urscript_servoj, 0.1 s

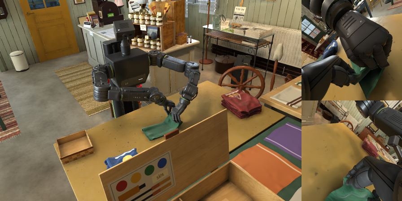R joints 95 23 -104 97 107 -40 -21, 473 62 71, 0 3 -100, 7 100 3, 0, tips 11 31 105, 18 42 106, 2 44 108, -10 39 102, -23 40 92. L joints 81 30 -82 77 107 -66 -48, 562 55 70, 0 2 -100, -2 100 2, 0, tips 13 -36 105, 18 -45 106, 2 -43 105, -11 -38 102, -24 -40 92. Torso joints 626. Base. Camera 1469 -597 888, -76 40 -52, 51 86 -8
servoj([1.6656, 0.4021, -1.8156, 1.6857, 1.8655, -0.7065, -0.3623]) # right
rq_move(255) # right
set_thumb([0.011, 0.031, 0.105]) # right
set_index([0.018, 0.042, 0.106]) # right
set_middle([0.002, 0.044, 0.108]) # right
set_ring([-0.010, 0.039, 0.102]) # right
set_little([-0.023, 0.040, 0.092]) # right
servoj([1.4126, 0.5260, -1.4287, 1.3483, 1.8685, -1.1492, -0.8353]) # left
rq_move(255) # left
set_thumb([0.013, -0.036, 0.105]) # left
set_index([0.018, -0.045, 0.106]) # left
set_middle([0.002, -0.043, 0.105]) # left
set_ring([-0.011, -0.038, 0.102]) # left
set_little([-0.024, -0.040, 0.092]) # left
set_torso([0.626])
set_base([0.000, 0.000, 0.0000])

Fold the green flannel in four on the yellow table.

set_thumb([0.019, 0.074, 0.077]) # right
set_index([0.014, 0.017, 0.090]) # right
set_middle([0.005, 0.027, 0.098]) # right
set_ring([-0.010, 0.038, 0.102]) # right
servoj([1.3769, 0.5576, -1.4074, 1.3642, 1.8857, -1.1216, -0.8736]) # left
set_thumb([0.019, -0.077, 0.077]) # left
set_index([0.015, -0.020, 0.093]) # left
set_middle([0.004, -0.033, 0.099]) # left
